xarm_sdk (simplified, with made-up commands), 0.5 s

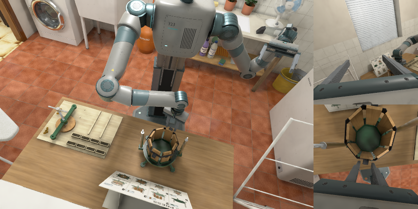R 459 26 180, -1 1 -100, -45 -89 0, 42. L 322 433 605, 87 -49 -7, -49 -86 -16, 128. Base. Camera 1039 -125 1148, -60 4 -80, -7 99 11
right.set_servo_cartesian([458.8, 26.1, 179.8, -179.8, 0.7, -26.5])
right.set_gripper_position(277)
left.set_servo_cartesian([322.0, 433.1, 605.1, -114.0, -80.0, -95.4])
left.set_gripper_position(850)
base.move(0.0, 0.0, 0.0)

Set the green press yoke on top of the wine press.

right.set_servo_cartesian([423.5, -75.7, 208.4, -180.0, -6.7, -23.8])
right.set_gripper_position(394)
left.set_servo_cartesian([321.6, 432.6, 605.3, -113.5, -79.9, -95.9])
